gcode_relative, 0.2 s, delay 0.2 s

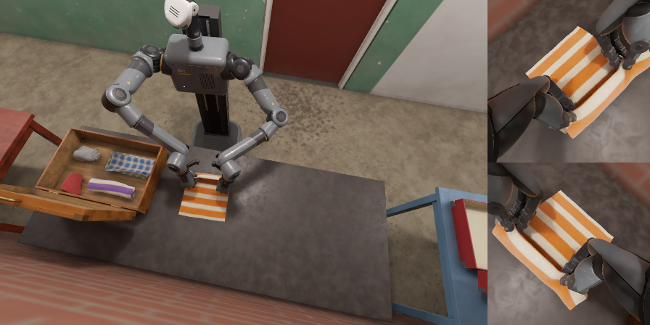R 540 6 809, -47 10 -88, 88 15 -46, 1, tips 18 33 124, 24 51 125, 6 51 124, -13 48 121. L 549 158 811, -49 -4 -87, -85 27 46, 1, tips 17 -36 123, 24 -52 126, 6 -55 125, -13 -48 121. Base. Camera 928 271 1999, -39 -1 -92, -8 100 3

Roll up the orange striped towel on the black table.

T1 G91 G1 X5.3 Y0.1 Z-5.5 A0.4 B6.5 C0.0 S0.4
T2 G91 G1 X5.6 Y-0.4 Z-5.7 A0.2 B6.5 C0.1 S0.0
